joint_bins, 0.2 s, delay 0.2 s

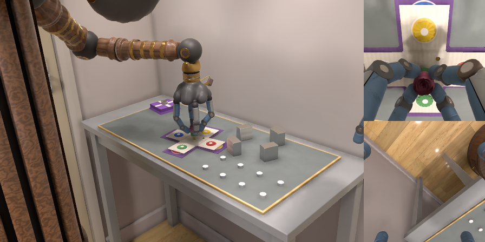R joints 91 105 -110 117 96 -66 -68, 482 -572 242, 0 0 -100, 0 100 0, 195, tips 0 -110 179, 109 0 179, 0 109 179, -109 0 179. L joints 51 61 -104 115 -122 91 33, 550 151 59, 0 0 -100, 83 -56 -1, 26, tips 0 22 178, 23 1 179, 0 -24 179, -23 1 179. Torso joints 388. Camera -241 -773 598, 57 72 -39, 76 -64 -7

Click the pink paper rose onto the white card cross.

128 128 128 128 128 128 128 255 128 128 128 128 128 128 128 128 128 128 128 128 128 127 126 127 126 126 128 15 128 128 128 128 128 128 128 128 128 128 128 128 128
